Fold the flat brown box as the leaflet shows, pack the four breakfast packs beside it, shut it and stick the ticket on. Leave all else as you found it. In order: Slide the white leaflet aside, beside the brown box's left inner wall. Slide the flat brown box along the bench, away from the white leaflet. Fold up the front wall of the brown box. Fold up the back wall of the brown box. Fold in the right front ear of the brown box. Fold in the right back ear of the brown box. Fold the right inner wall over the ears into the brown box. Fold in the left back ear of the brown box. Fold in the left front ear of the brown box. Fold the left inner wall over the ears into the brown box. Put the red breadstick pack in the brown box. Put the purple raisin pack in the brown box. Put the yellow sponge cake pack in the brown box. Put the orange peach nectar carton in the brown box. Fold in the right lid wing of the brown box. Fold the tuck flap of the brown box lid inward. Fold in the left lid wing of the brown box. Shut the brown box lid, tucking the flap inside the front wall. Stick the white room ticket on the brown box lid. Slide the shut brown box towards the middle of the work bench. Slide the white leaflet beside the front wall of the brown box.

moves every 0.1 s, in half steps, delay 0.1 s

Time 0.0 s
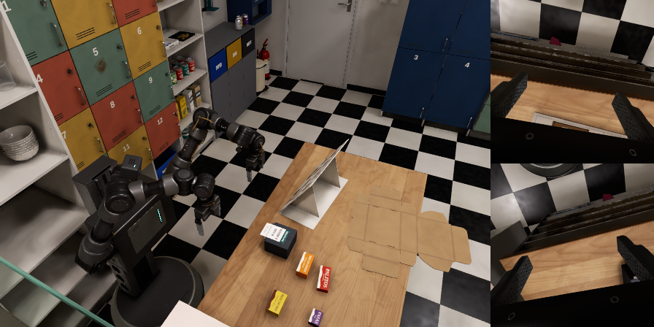C540 R453778479500600500550500587110e378720465 L502794573500600500550500587110e444726600

hold
R500498500 L500498500
R500492500e500492500 L500492500e500492500
R500482500e500482500 L500482500e500482500
R500472500e500472500 L500472500e500472502
R498466500e500464500 L498464500e500466502
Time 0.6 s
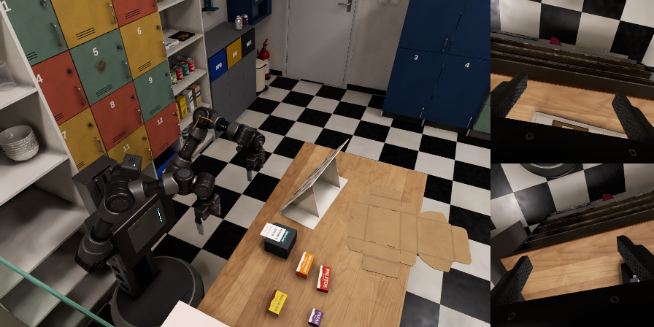C540 R453777479500600500550500586110e378719465 L502793573500600500550500587110e444724600

R498458500e500458500 L498458500e500458500
R500450500e500456502 L500450500e498454496
R500446500e500456502 L500446500e497452492
R500448498e500456502 L500448498e499452494
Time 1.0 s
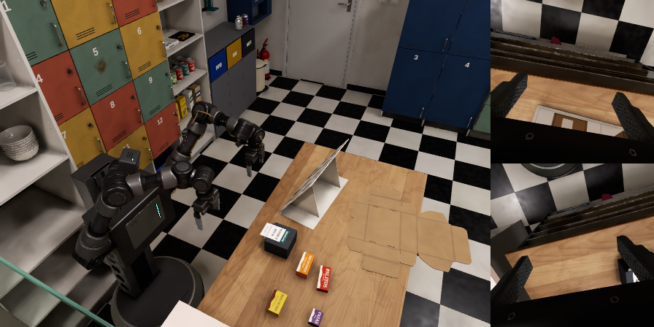C540 R453767479500600500550500587110e378708466 L502783574500600500550500587110e443714599

R498454500e500454500 L498454498e500454498
R498456500e500454500 L500456500e502456502
R500454500e500456500 L500454500e500454500
R500456500e500456500 L500456500e500456500
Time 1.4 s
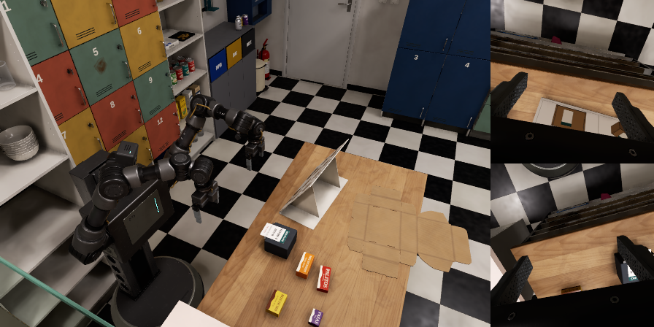C540 R453758479500600500550500587110e378701466 L502774573500600500550500587110e443707599

R500456500e500456500 L498456500e500456500
R498458500e500456500 L498456500e500456502
R500454500e500456500 L500454500e500456500
R500458500e500456500 L500456500e500456500
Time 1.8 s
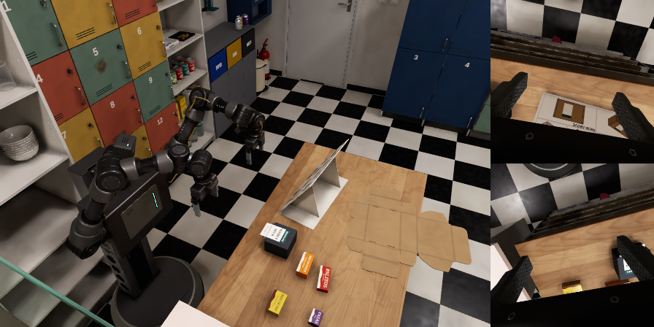C540 R453748479500600500550500587110e378690466 L502764573500600500550500587110e443695599

R500454498e500456500 L500456500e500456498
R498456500e500456500 L500456500e500456500
R498456500e500456500 L500456500e500456502
R500456500e500456500 L498456500e500456500
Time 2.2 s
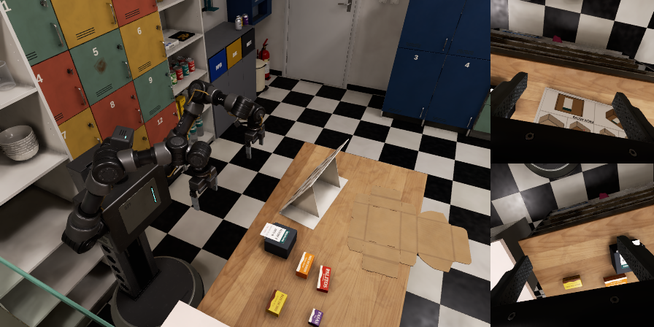C540 R453739479500600500550500587110e378681466 L502755573500600500550500587110e443686599

R500458500e500456500 L498458500e500456500
R500456500e500456500 L500456498e500456500
R500456500e500456500 L500454500e500456500
R500458500e500456500 L500456500e502458502
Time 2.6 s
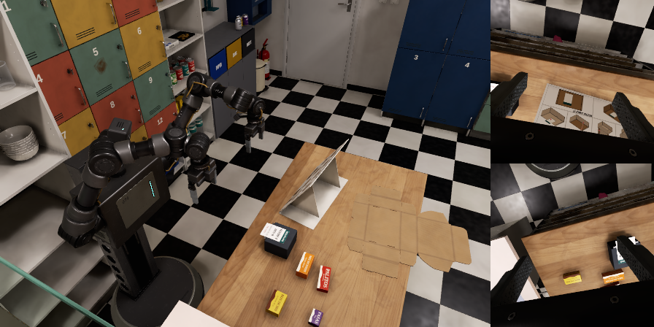C540 R453730479500600500550500587110e378672466 L502746573500600500550500587110e443677599

R498456500e500456500 L500456500e500456500
R498456500e500456500 L500458500e500456500
R500454500e500456500 L500454500e500456500
R500456498e500456500 L498456500e500456500
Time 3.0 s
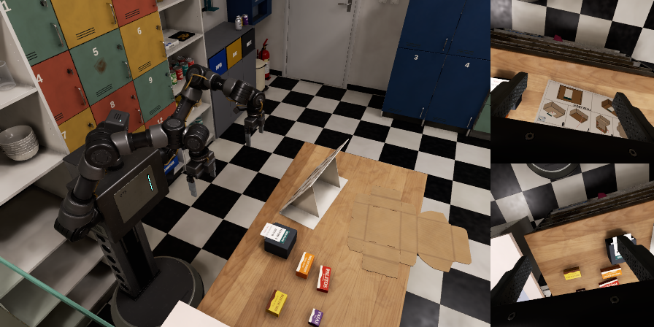C540 R453722479500600500550500587110e378665466 L502738573500600500550500587110e443670599

R500458498e500456500 L498458498e500458500
R500456500e500456500 L500456500e500456500
R500456500e500456500 L500456500e500456500
R498458500e500456498 L500458500e502458502
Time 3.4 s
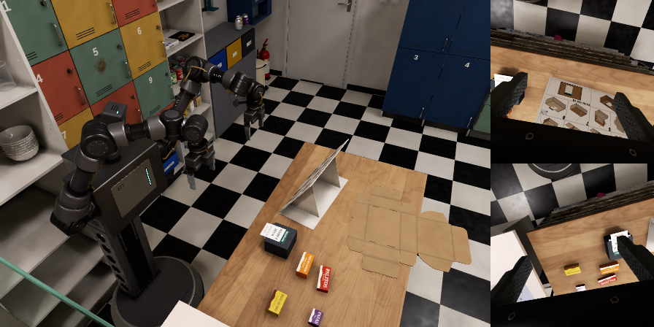C540 R453713479500600500550500587110e378656466 L502729573500600500550500587110e443661599

R498466500e500456496 L498466500e503462506
R500476500e500464496 L500474500e503468508
R500484500e502478498 L500484500e502480504
Re500492500
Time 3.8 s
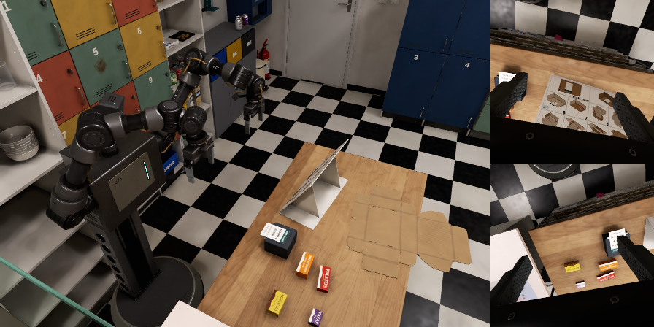C540 R453705479500600500550500587110e378647465 L502721573500600500550500587110e444653600

hold
hold
hold
hold
B500500505
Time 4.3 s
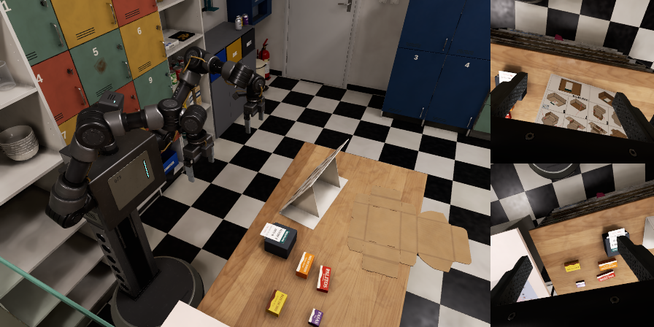C540 R453705479500600500550500587110e378647465 L502721573500600500550500587110e444653600

B501500512
B501500523
B502500532
R502500504 L500500504 B502500541
